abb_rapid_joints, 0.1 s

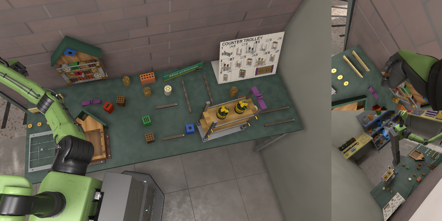R joints 54 39 67 -112 22, 532 -533 390, -35 7 -93, 50 -83 -25, 32, tips 14 24 124, 23 72 125, 6 71 125, -10 39 65. Torso joints 815. Base. Camera -276 -50 1381, 6 -38 -92, -99 -14 -1
MoveAbsJ [53.8,38.7,66.7,-111.9,22.1], vmax, fine, tool0;
g_MoveTo 32.3;
Set_thumb [14.2,24.2,124.3];
Set_index [23.1,71.9,125.3];
Set_middle [6.2,71.2,125.1];
Set_ring [-9.8,39.2,64.9];
Set_torso [815.5];
Set_base [0.0,0.0,0.0];

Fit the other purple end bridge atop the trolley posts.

MoveAbsJ [51.7,38.5,65.6,-111.4,28.8], vmax, fine, tool0;
g_MoveTo 26.9;
Set_thumb [15.2,30.2,123.3];
Set_index [23.1,69.8,125.3];
Set_middle [6.8,70.1,125.1];
Set_ring [-9.9,40.3,66.2];
